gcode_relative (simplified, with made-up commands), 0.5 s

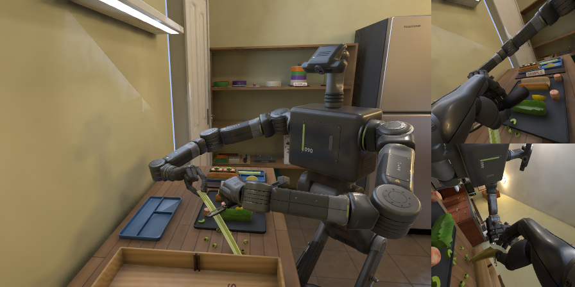R 482 -195 999, 5 86 -50, -56 44 70, 7, tips 15 33 124, 23 55 125, 6 55 126, -10 43 56, -22 42 51. L 430 -63 998, -34 -45 -83, 9 86 -50, 19, tips 15 -30 123, 22 -65 126, 4 -64 126, -11 -64 122, -24 -51 106. Base. Camera 967 535 1404, -58 -77 -26, -79 61 -2

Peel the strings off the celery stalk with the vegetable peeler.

T1 G91 G1 X-0.6 Y0.0 Z-1.9 A0.3 B12.3 C-7.2 S0.0
T2 G91 G1 X-6.5 Y-73.9 Z20.1 A-0.2 B-1.1 C0.6 S4.9
